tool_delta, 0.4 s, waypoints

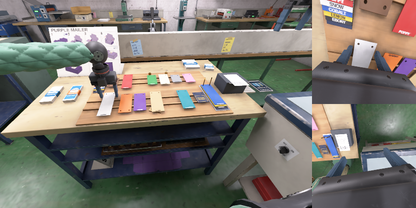R 566 92 608, 0 100 0, 97 0 24, 110. L -242 374 508, 0 100 0, 100 0 10, 66. Camera 400, 0 65 76, 100 0 0

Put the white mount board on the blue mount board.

R500500500 L500500499499500500488
